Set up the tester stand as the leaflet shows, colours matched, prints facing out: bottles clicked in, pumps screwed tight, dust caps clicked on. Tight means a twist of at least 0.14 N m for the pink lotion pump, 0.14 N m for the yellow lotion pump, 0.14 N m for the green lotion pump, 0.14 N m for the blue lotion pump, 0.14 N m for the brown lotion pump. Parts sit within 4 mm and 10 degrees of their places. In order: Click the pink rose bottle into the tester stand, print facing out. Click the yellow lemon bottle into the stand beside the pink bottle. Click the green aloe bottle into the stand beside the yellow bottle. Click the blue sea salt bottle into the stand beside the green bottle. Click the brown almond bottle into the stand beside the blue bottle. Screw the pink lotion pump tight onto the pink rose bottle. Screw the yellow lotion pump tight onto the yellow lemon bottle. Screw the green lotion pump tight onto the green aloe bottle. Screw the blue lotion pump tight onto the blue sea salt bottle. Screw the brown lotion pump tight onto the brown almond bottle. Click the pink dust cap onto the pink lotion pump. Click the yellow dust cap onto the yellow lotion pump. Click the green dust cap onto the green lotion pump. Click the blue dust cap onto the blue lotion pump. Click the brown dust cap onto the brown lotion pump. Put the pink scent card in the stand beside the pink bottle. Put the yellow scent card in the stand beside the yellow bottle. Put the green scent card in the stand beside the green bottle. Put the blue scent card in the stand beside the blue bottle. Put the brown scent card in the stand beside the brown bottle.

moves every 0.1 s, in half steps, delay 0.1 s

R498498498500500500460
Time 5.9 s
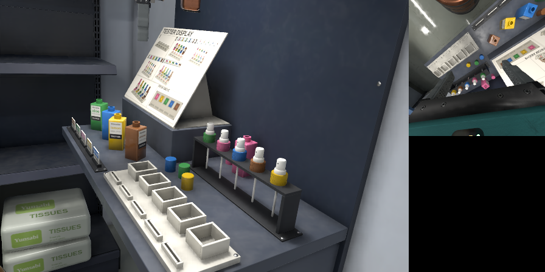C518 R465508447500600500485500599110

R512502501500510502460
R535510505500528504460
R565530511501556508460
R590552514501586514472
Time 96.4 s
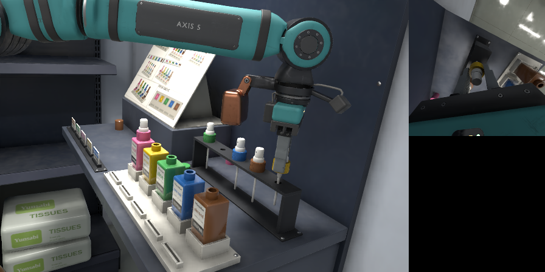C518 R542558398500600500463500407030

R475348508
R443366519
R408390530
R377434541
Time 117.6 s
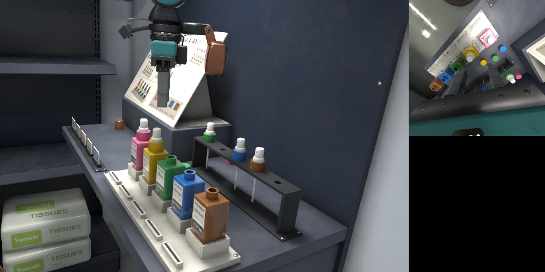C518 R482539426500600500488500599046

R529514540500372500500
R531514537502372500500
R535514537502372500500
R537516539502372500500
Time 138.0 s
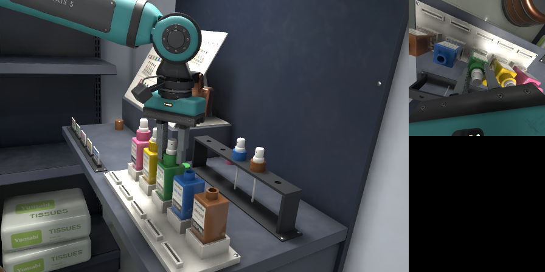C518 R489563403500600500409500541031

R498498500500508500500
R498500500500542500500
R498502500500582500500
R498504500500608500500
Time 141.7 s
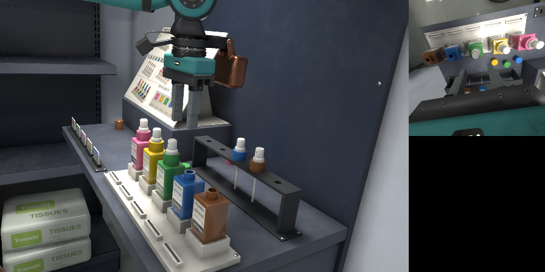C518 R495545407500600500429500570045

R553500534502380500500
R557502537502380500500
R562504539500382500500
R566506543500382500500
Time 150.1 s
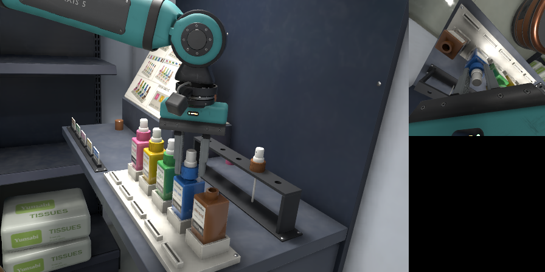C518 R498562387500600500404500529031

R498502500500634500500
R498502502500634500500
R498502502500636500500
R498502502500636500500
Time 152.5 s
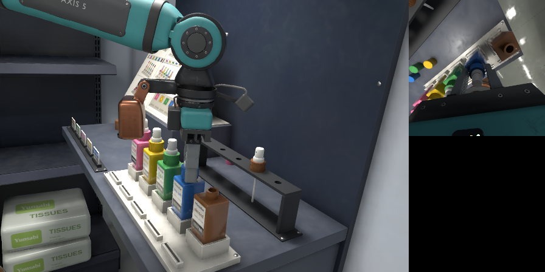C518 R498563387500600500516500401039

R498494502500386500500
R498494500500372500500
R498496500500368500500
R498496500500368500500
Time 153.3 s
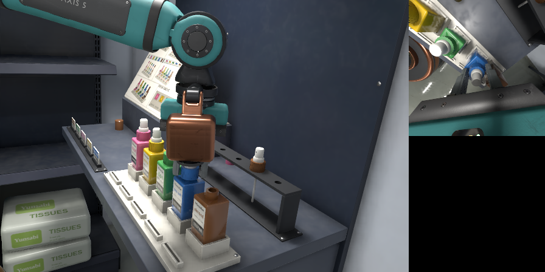C518 R498562387500600500600500506039

R498496500500368500500
R498498500500368498500
R496498502500368498500
R496498502500368498500
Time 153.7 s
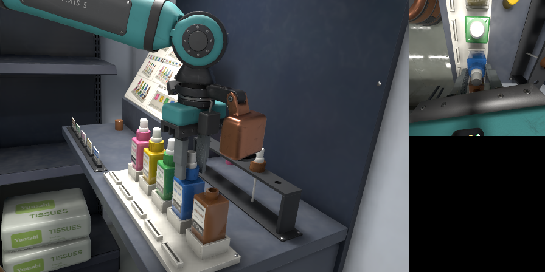C518 R499562387500600500563500578039

R498496500500368500500
R498496500500368500500
R498498500500368500500
R498498502502368500500
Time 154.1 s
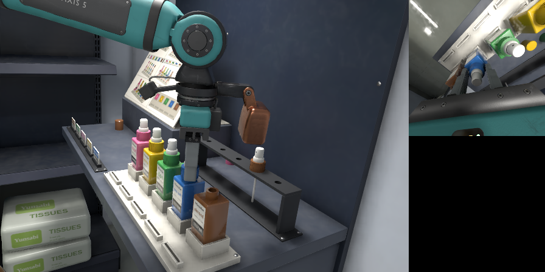C518 R498562387500600500486500599039

R498498500502368500500
R498496500500368500500
R498496500500368500500
R498496502500368500500
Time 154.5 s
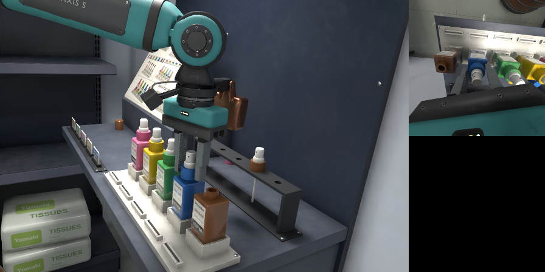C518 R498562387500600500417500556039

R498498500500368500500
R498498500500368500500
R498498500500368500500
R498498502500368500500
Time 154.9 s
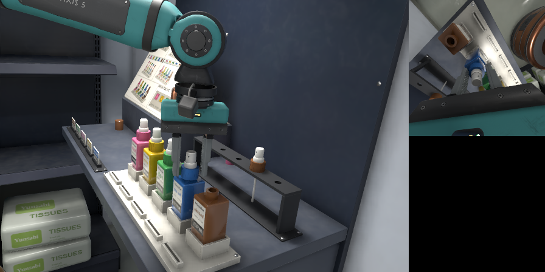C518 R498562387500600500403500477039

R498498502500368500500
R498496502500368500500
R498496500500396500500
R498498500500434500495
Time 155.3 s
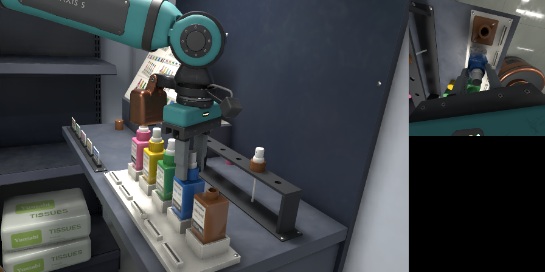C518 R498562387500600501457501410039

R498498500498470500500
hold
R498496502500498500495
hold
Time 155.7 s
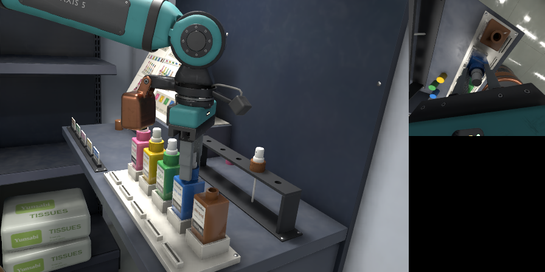C518 R498562387500600500469500405031

R498498502500500500495
hold
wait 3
R498500500500546500500
R498502500500592500500
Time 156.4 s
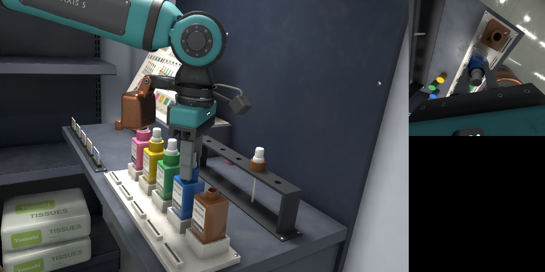C518 R498562387500600500469500405031

R498502500500624500500
R498502500500632500500
R498502502500632500500
R498502502500632500500
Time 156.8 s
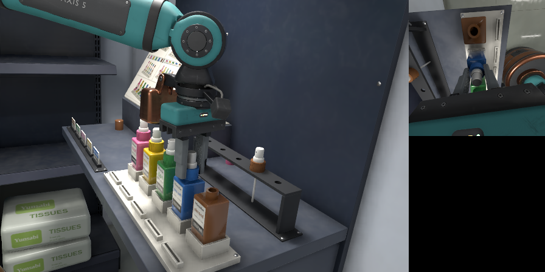C518 R498563387500600500418500443031

R498502502500632500500
R498502500500634500500
R498502500500634500500
R498502500500632500500
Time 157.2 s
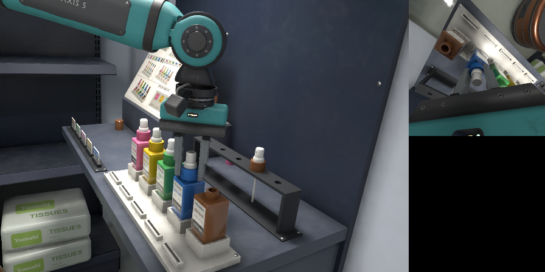C518 R498563387500600500402500521031

R498502500500632500500
R498502502500632500500
R498502502500634500500
R498502502500634500500
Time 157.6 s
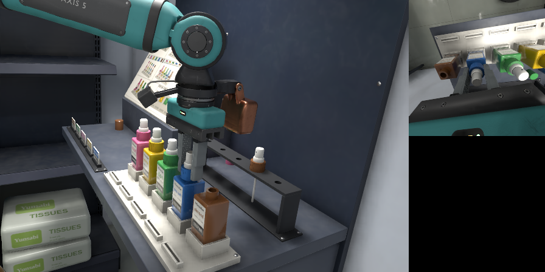C518 R498563387500600500449500586031

R498502500500632500500
R498502500500632500500
R498502500500632500500
R498502502500634500500
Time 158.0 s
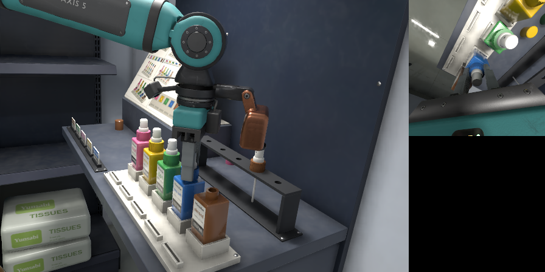C518 R498563387500600500529500596031

R498502502500634500500
R498502502500632500500
R498502502500632500500
R498502500500632500500
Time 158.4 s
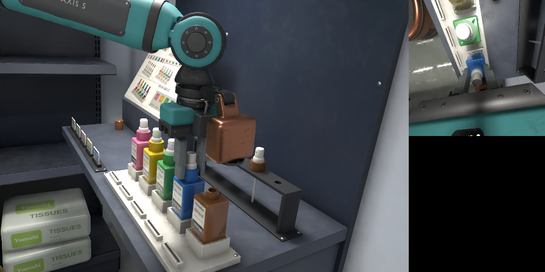C518 R498563387500600500590500543031

R498502500500634500500
R498502500500634500500
R498502502500632500500
R498502502500632500500
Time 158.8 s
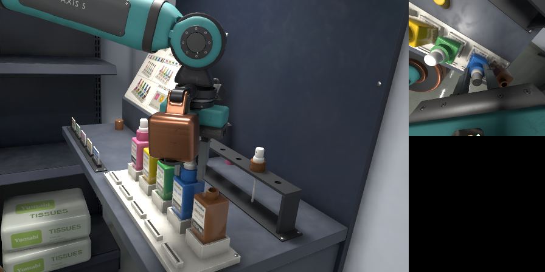C518 R498563387500600500593500463031

R498502502500632500500
R498502500500626500500
R498502500500596500500
R498502500500560500510
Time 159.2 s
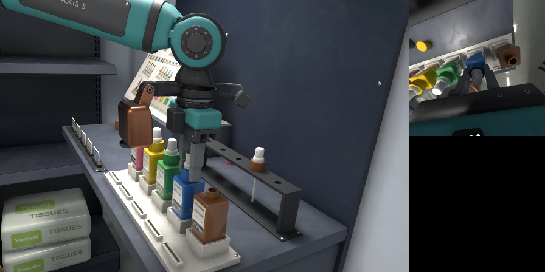C518 R498563387500600500537500407031

R498502500500528500508
hold
hold
R498496502500492500500
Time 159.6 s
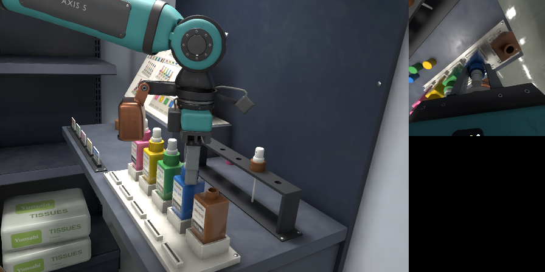C518 R498564387500600500511500401039

R498494502500454500500
R498492502500412500500
R498494500500382500500
R498496500500370500500
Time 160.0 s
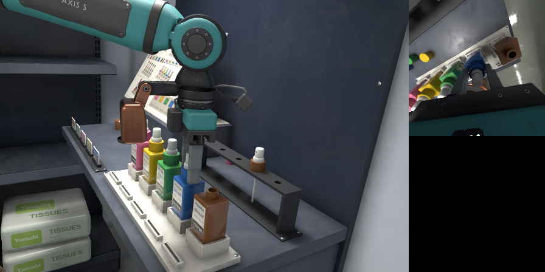C518 R498563387500600500535500406039

R498498500500368500500
R498496502500368498500
R498496502500370498500
R498496502500370498500
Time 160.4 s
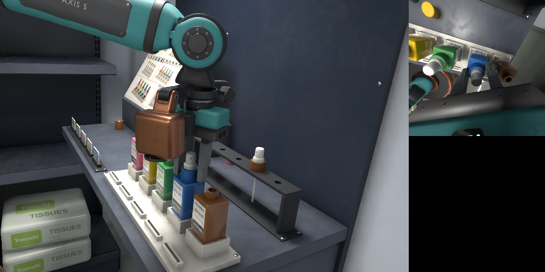C518 R499563387500600500592500461039

R498498500500368500500
R498498500500368500500
R498498500500368500500
R496496502500370498500
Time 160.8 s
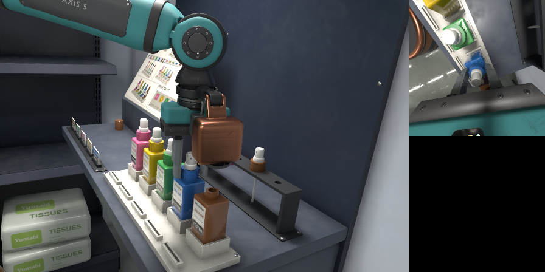C518 R499563387499600500591500541039

R496496502500370498500
R496498500500370498500
R498498500500368500500
R498498500500368500500
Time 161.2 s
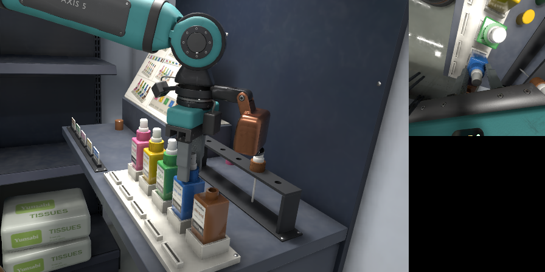C518 R498563387500600500523500597039

R498496500500370500500
R498496500502370500500
R498496500502370500500
R500498502500376500500
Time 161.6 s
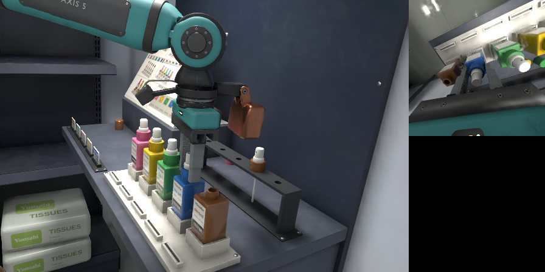C518 R498563387500600500453500588039

R498498502500408500500
R498498502500446500495
R498498500500476500500
R498498500500492500495
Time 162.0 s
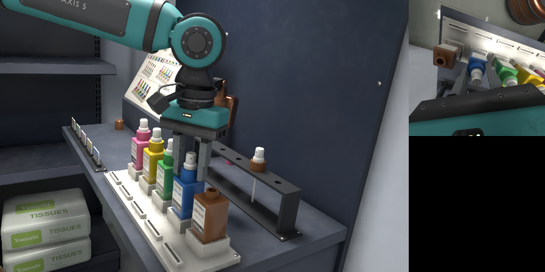C518 R498563387500600500410500544034

hold
R498498500500502500495
hold
R498498500500508500500
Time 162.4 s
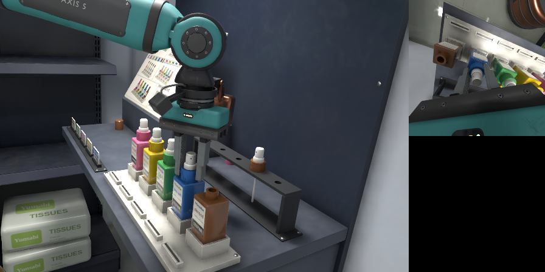C518 R498563387500600500409500542031

R498500500500546500500
R498502500500590500500
R498502500500620500500
R498502500500628500500
